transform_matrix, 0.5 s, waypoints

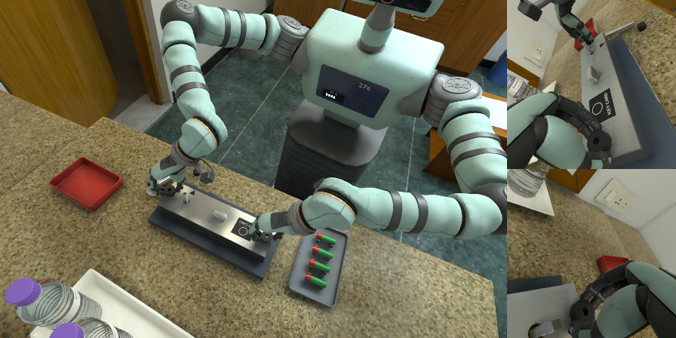R 627 -256 84, 0 0 -100, 64 -77 0, 23, tips 14 21 104, 20 56 105, 6 57 104. L 598 7 83, 0 1 -100, -48 87 1, 23, tips 12 -23 104, 20 -59 105, 6 -58 105. Base. Camera 852 72 646, -56 -27 -79, -52 85 8
right matrix: 0.766 0.642 -0.002 0.627 0.642 -0.766 -0.003 -0.256 -0.003 0.001 -1.000 0.084; gripper: 0.023; thumb: 0.014 0.021 0.104; index: 0.020 0.056 0.105; middle: 0.006 0.057 0.104
left matrix: -0.875 -0.484 0.003 0.598 -0.484 0.875 0.011 0.007 -0.008 0.008 -1.000 0.083; gripper: 0.023; thumb: 0.012 -0.023 0.104; index: 0.020 -0.059 0.105; middle: 0.006 -0.058 0.105
base: 0.000 0.000 0.000

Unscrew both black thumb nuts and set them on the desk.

right matrix: -0.265 0.964 -0.010 0.627 0.964 0.265 -0.001 -0.257 0.002 -0.010 -1.000 0.083; gripper: 0.007; thumb: 0.014 0.031 0.102; index: 0.019 0.051 0.104; middle: 0.005 0.052 0.104
left matrix: 0.067 -0.998 0.001 0.598 -0.998 -0.067 -0.002 0.004 0.002 -0.001 -1.000 0.084; gripper: 0.008; thumb: 0.014 -0.031 0.102; index: 0.019 -0.055 0.104; middle: 0.005 -0.052 0.103
